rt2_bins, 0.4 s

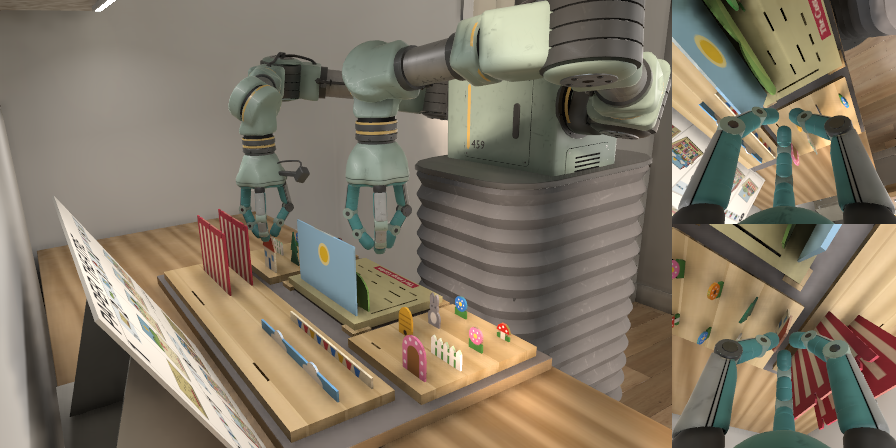R 511 -179 111, 0 0 -100, 100 0 0, 15, tips 0 -15 146, 13 8 147, -13 8 147. L 447 102 153, 0 -1 -100, -100 0 0, 15, tips 0 15 147, 13 -8 147, -13 -7 146. Base. Camera 878 736 408, -47 -83 -28, -86 50 -4

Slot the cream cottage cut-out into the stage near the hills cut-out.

0 128 128 122 128 128 128 229 128 128 128 128 128 128 128 128 128 153 197 116 128 128 128 229 128 128 128 128 128 128 128 128 128 128 128 128
